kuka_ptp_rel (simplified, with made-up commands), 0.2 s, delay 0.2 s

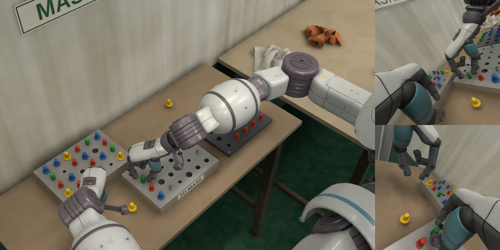R joints 127 -4 -89 89 55 -65 60, 674 408 893, 7 7 -100, 75 66 10, 11, tips 21 36 153, 23 81 155, 9 56 90. L joints 77 101 -43 105 125 -41 -36, 649 567 944, 20 -12 -97, -84 49 -23, 11, tips 21 -36 153, 23 -80 155, 9 -54 93. Torso joints 284. Base. Camera -91 840 2031, 54 -43 -72, -61 -79 1

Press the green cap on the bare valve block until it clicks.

R: PTP_REL {A1 -0.54, A2 -0.59, A3 -0.13, A4 -1.45, A5 -0.53, A6 0.71, A7 -0.59}
R: GRIP(10.5)
R: SET_middle({middle_x 0.0, middle_y -1.2, middle_z 0.8})
L: PTP_REL {A1 -0.01, A2 0.01, A3 0.08, A4 0.06, A5 -0.09, A6 -0.02, A7 0.12}
L: GRIP(10.6)
